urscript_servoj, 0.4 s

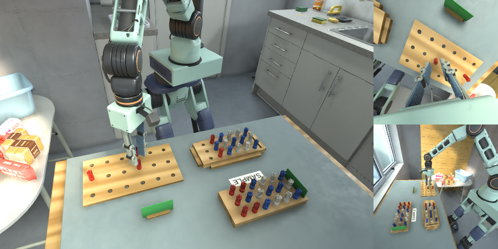R joints 61 38 17 94 -14 50 -68, 384 -398 86, 0 0 -100, 50 -87 0, 30. Torso joints 349. Base. Camera 828 -549 563, -63 46 -63, 56 83 4
servoj([1.0615, 0.6702, 0.2992, 1.6369, -0.2383, 0.8676, -1.1922])
rq_move(199)
set_torso([0.349])
set_base([0.000, 0.000, 0.0000])

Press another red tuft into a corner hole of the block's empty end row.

servoj([1.0539, 0.6965, 0.2896, 1.6438, -0.2479, 0.8336, -1.1844])
